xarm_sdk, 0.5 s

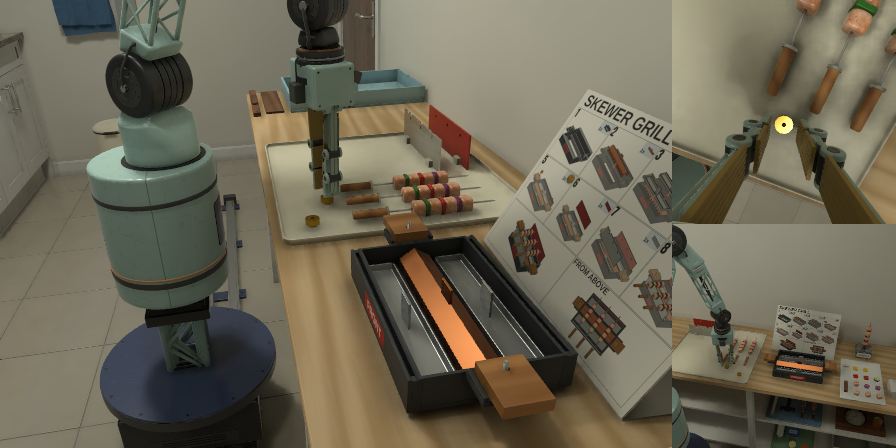R 370 -285 55, 0 0 -100, 23 -97 0, 38. Base. Camera 189 -1305 482, 17 88 -45, 98 -21 -3
arm.set_servo_cartesian([370.2, -284.7, 55.4, -179.9, 0.0, 13.4])
arm.set_gripper_position(183)
base.move(0.0, 0.0, 0.0)

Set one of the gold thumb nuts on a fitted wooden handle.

arm.set_servo_cartesian([370.5, -284.4, 35.2, -179.9, 0.0, 13.3])
